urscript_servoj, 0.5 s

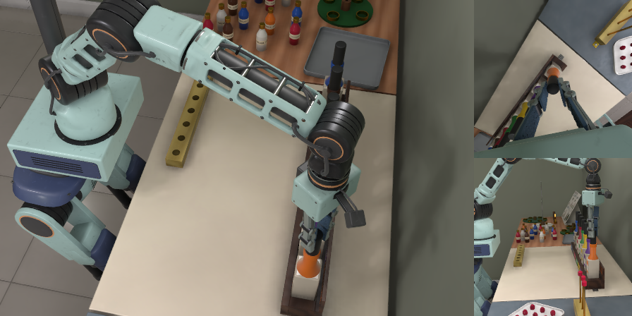R joints 38 38 24 71 -15 73 23, 568 -232 1028, 0 1 -100, -60 -80 -1, 25. Torso joints 340. Base. Camera 541 -785 1903, -13 62 -77, 98 21 0
servoj([0.6596, 0.6715, 0.4200, 1.2453, -0.2614, 1.2786, 0.3968])
rq_move(209)
set_torso([0.340])
set_base([0.000, 0.000, 0.0000])

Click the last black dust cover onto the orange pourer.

servoj([0.6589, 0.6729, 0.4190, 1.2455, -0.2610, 1.2776, 0.3966])
rq_move(166)
